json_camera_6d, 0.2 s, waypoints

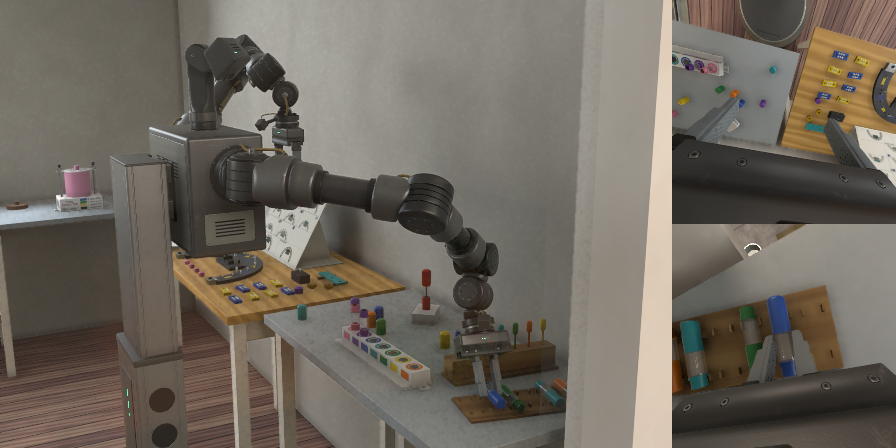R 325 351 1637, 12 95 -29, -98 6 -20, 22. L -132 -148 2148, 2 98 21, -45 -18 88, 110. Base. Camera 734, -2 -98 -21
{"right": {"position": [0.325, 0.351, 1.637], "rotation": [0.174, -0.308, -0.935, -0.977, 0.064, -0.203], "gripper": 0.022}, "left": {"position": [-0.132, -0.148, 2.148], "rotation": [-0.895, 0.111, -0.432, -0.445, -0.184, 0.876], "gripper": 0.110}, "base": [0.000, 0.000, 0.000]}

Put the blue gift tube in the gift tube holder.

{"right": {"position": [0.313, 0.321, 1.647], "rotation": [0.186, -0.188, -0.964, -0.977, 0.069, -0.202], "gripper": 0.020}, "left": {"position": [-0.133, -0.148, 2.148], "rotation": [-0.895, 0.112, -0.432, -0.445, -0.184, 0.876], "gripper": 0.110}, "base": [0.000, 0.000, 0.000]}
